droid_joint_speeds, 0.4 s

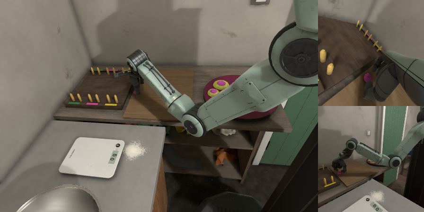R joints 31 29 90 -18 -86 26, 623 -381 34, 0 0 -100, 48 -88 0, 21, tips 23 28 129, 22 84 131, 8 52 90, -13 49 79. Torso joints 613. Base. Camera 251 389 642, 24 -72 -66, -97 -25 -8

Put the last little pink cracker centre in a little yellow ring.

[0.00, -0.03, -0.04, 0.00, 0.08, 0.01, 0.82, 0.000, 0.000, 0.000, 0.000, 0.000, 0.000, 0.000, 0.000, 0.000, 0.000, 0.000, 0.000, 0.000, 0.000, 0.000, 0.000]
